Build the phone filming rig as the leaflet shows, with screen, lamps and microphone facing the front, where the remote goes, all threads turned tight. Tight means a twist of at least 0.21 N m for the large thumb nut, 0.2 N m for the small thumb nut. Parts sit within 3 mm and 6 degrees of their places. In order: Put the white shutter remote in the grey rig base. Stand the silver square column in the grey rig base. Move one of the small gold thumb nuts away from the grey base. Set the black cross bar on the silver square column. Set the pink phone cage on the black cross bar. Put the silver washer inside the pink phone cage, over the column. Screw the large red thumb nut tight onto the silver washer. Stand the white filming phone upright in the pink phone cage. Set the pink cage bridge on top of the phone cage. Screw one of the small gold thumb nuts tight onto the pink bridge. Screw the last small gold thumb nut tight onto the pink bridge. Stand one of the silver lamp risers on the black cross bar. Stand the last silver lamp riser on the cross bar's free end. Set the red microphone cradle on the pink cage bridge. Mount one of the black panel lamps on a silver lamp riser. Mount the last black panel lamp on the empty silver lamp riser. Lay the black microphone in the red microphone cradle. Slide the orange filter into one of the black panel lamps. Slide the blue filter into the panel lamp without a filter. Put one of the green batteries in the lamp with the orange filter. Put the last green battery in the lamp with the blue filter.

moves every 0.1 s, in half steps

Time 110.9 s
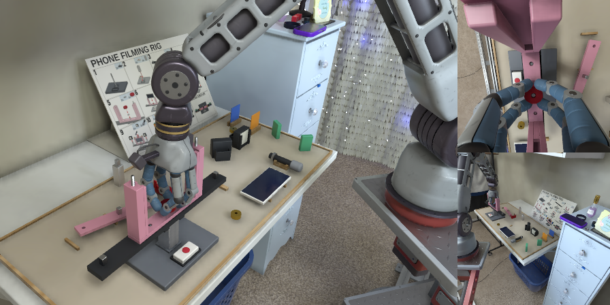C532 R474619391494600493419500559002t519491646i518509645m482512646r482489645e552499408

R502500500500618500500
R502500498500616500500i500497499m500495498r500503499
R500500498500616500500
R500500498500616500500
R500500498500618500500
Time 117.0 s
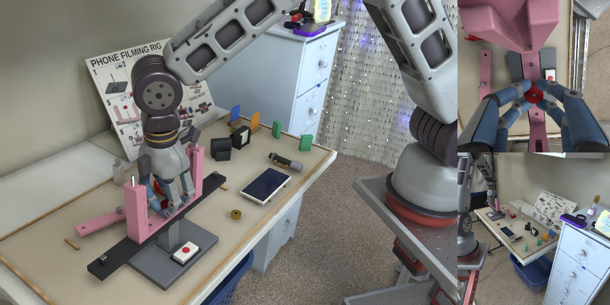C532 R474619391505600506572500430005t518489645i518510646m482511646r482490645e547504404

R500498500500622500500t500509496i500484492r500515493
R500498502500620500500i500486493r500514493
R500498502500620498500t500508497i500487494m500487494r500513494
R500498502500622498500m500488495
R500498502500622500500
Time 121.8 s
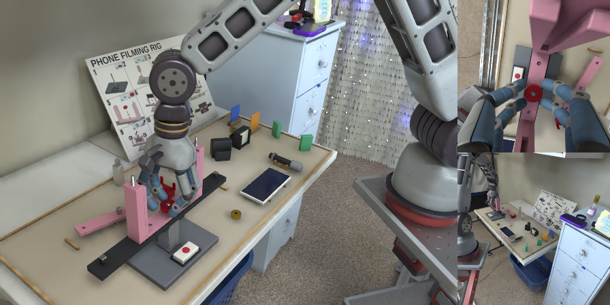C532 R474618392497600492404499526024t519480647i518520647m482520647r482480647e551500409

R500500500500380500500
R498500500500378500500
R498500500500378500500
R498502498500380500500
R500500498500380500500
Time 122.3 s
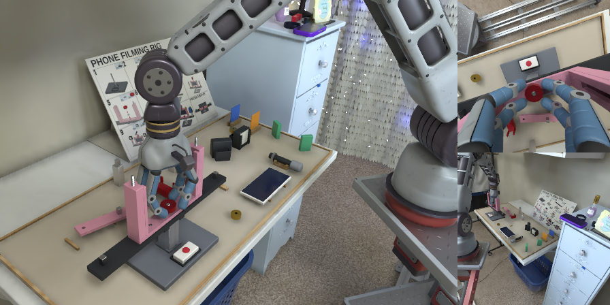C532 R474619392505600494429499430024t519480647i518520647m482520647r482480647e547503408

R498500498500380500500
R498500498500380500500
R500500498500380500500
R500500500500380500500
R502500498500380500500
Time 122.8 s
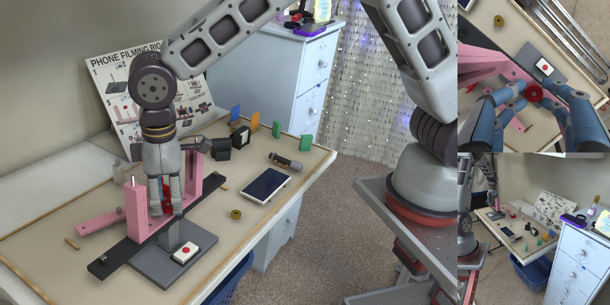C532 R474618391508600502525500403024t519480647i518520647m482520647r482480647e546504406

R500500498500380500500
R502500498500378500500
R500500500500378500500
R502502500500380502500
R502502500500384502500
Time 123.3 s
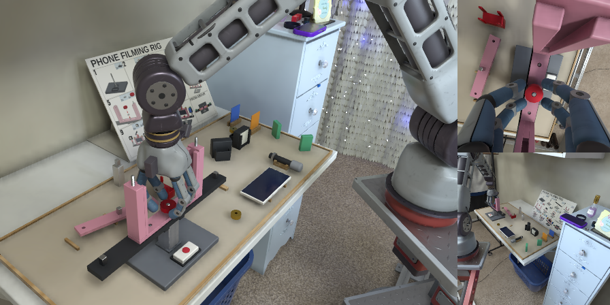C532 R474619391502600508597500474024t519480647i518520647m482520647r482480647e548503404

R502502498500418500500
R500500500502462500500
hold
R500500500500500500500
hold
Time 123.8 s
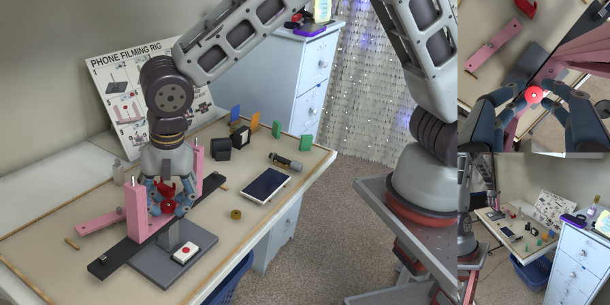C532 R474619391498600509599501511024t519480647i518520647m482520647r482480647e550502404

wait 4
R500502500
hold
hold
hold
Rt500503500i500496500m500497500r500503500
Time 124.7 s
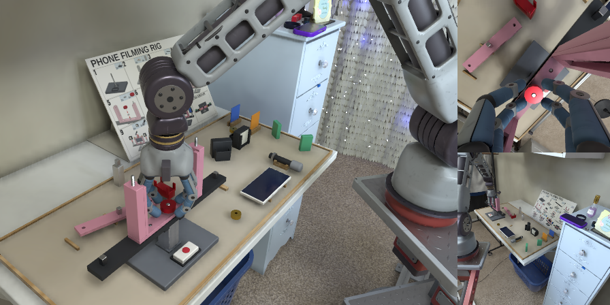C532 R474619391499600509599500511024t519480647i518520647m482520647r482480647e549502404

Rt500505500i500494500m500495500r500505500
Rt500505500i500494500m500495500r500505500
Rt500505500i500494500m500494500r500505500
Rt500501500i500497499m500497499r500502499
Rt500507497i500488495m500489495r500511495
Rt500511495i500484493m500484493r500516493
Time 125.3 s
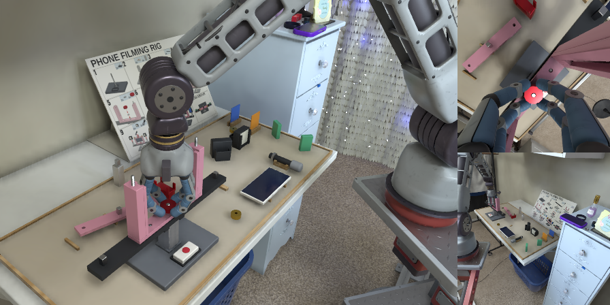C532 R474619391499600509599500510008t519488646i518512646m482512646r482487645e549502404

Rt500511495i500483492m500483493r500517493
R498498500500516500500t500511495i500482491m500483492r500518492
R498498500500558500500t500510496i500483492m500484493r500517493
R498498500500598500500t499509496m500485493r500515493
R498498500500618500500t499508497i500485493m500486494r500514494
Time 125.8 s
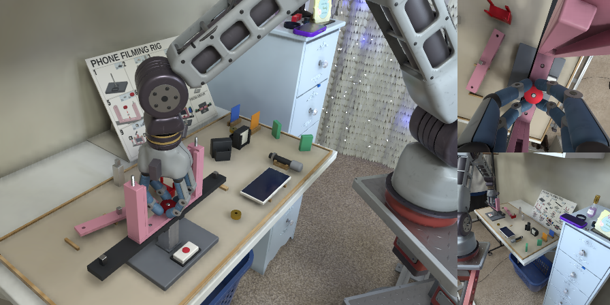C532 R474619391502600508597500476003t519491645i518510645m482510645r482490645e548503404

R498498500500622500500t499507497i500486494m500487494r500513495
R498498500500622500500i500487495m500488495r500512495
R498498502500620500500t499506497i500488495r500511495
R498498502500620500500t499506498i500489495m500489496r500510496
R498498502500622500500t499505498i500490495m500490496
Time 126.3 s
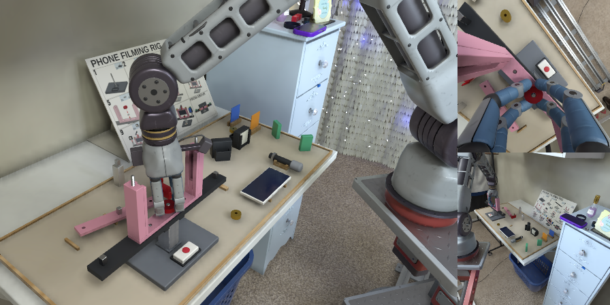C532 R474619391508600501517500401004t519490646i518510646m482511646r482490645e546504405

R500498502500622500500i500491496r500509497
R500500502500620500500t499505498i500492496m500491496r500508497
R500500502500620500500t499504498m500492497
R500500502500622498500i500493497r500507497
R502498502500622500500
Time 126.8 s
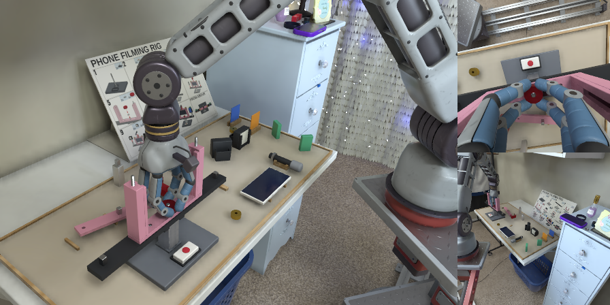C532 R474619391505600494423500437005t519489646i518510646m482511646r482489646e547503408

R502498502500620500500i500492497r500508497
R502500500500620500500t500506498i500491496m500491496r500509496
R502500500498622500500m500490496
R502500500500622500500
R502498500500620500500t499505498i500492497m500491497r500508497
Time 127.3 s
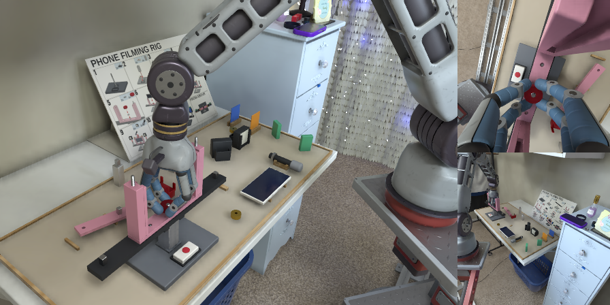C532 R474619391497600492407499536004t519489646i518510646m482511646r482489645e550500409

R502500500500620500500t499504498i500493497m500492497
R502500498500620500500r500507497
R502500498500618500500m500493497
R502500498500616500500m500492496
R500500498500616500500
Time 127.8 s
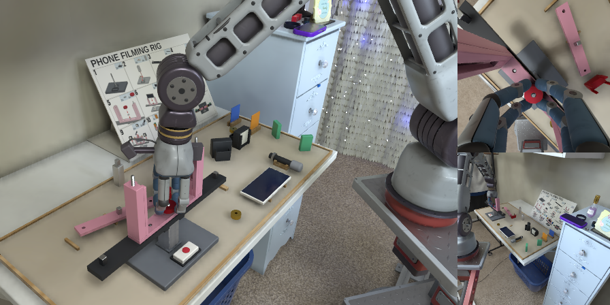C532 R474619391491600498481500598005t519489646i518510646m482511646r482489645e552499407

R500500498500616500500
R500500498500618500500t500505498i500491496m500490496r500509496
R500500498500620500500t500506498i500490496m500489496r500510496
R498500498500622500500
R498500498502612500500
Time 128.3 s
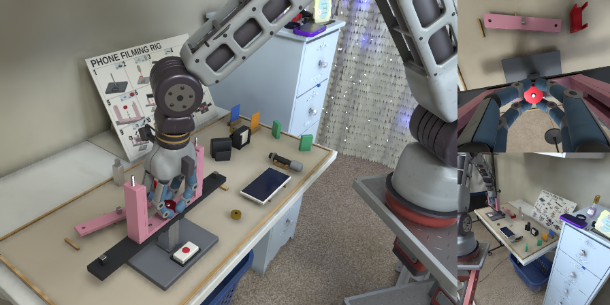C532 R474620391494600506575501566004t519490646i518510646m482511646r482490645e552500405

R498500498502570500500
R500498500500528500500t499504498i500491496m500491496r500508497
R500498500i501492496r501507497
Rt499503499i501493497m501492497
Rr501507497
Rt499504498m501491496
R500500500500498500500t500503499i500495498m500494498r500505498
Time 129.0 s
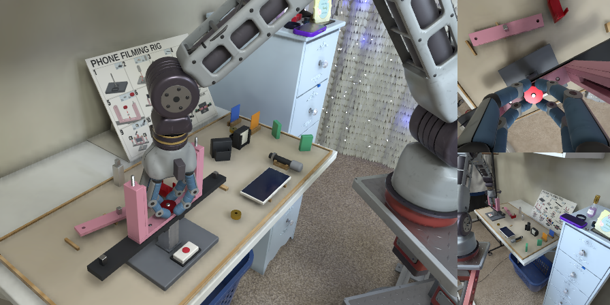C532 R474619391495600507587500549005t519489646i518510646m482511646r482489645e551501404

R500500500500490500500t500501499i500498499m500498499r500502499
R500498500502476500500t500499500i500501500m500501500r500499500
R500498500500444500500
R500498500500416500500t500499500m500501500
R502498502500396500500t500498500i500499499m500501500r500500499
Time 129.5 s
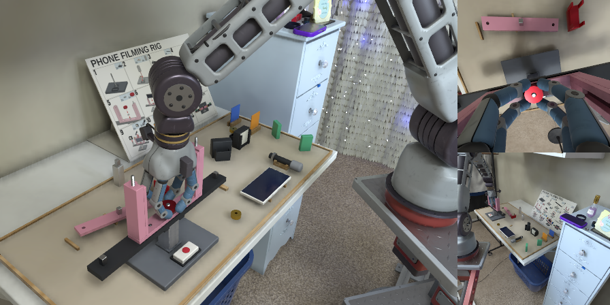C532 R474619391493600506565500576009t519488646i518513647m482512646r482486646e552500405

R500498500500388500500t500496500i500502499m500504500r500498499
R500500502500384500500t500493500i500507499m500508500r500494500
R500500502500384500500t500493500i500508500m500509500r500494501
R502500502500384500500t500496501i500505501m500505501
R500500502498384500500m500501501r500498501
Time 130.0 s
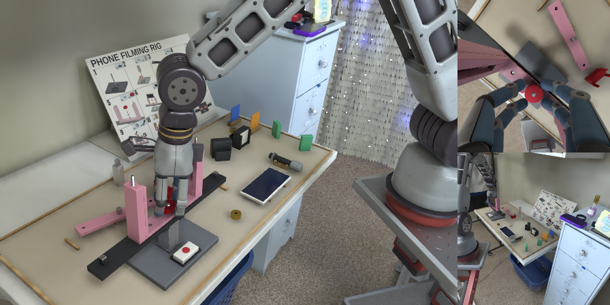C532 R474619391491600499482499598023t519480646i518519646m482520646r482482646e553498407

R498500502498382500500
R498500502500380500500
R498500500500378500500
R500500500500378500500
R498500500500378500500
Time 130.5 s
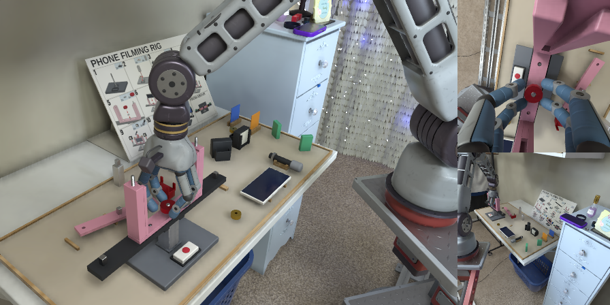C532 R474619391497600492403499524025t519480647i518520647m482520647r482480647e550500409

R500500500500378500500
R498500500500378500500
R498500500500378500500
R498502498500378500500
R500502498500378500500
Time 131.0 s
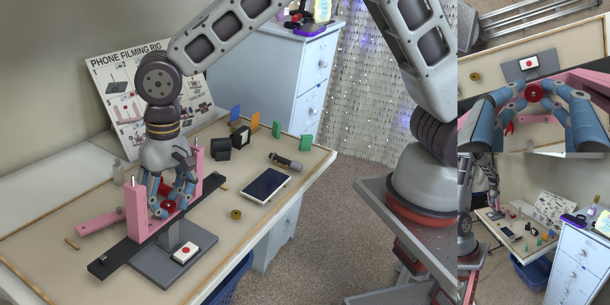C532 R474619391505600494431499427025t519480647i518520647m482520647r482480647e547503408

R500500498500380500500
R498500500500380500500
R500500498500378500500
R500500498500378500500
R500500498502378500500
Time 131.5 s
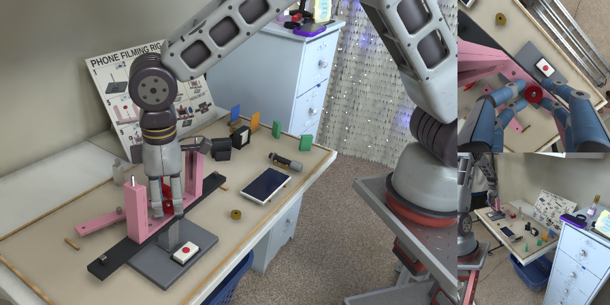C532 R474619391508600502530500404025t519480647i518520647m482520647r482480647e546504405

R500500500502380500500
R500500500500378500500
R502502500500382500500
R502504498500416500500
R500502498500462500500
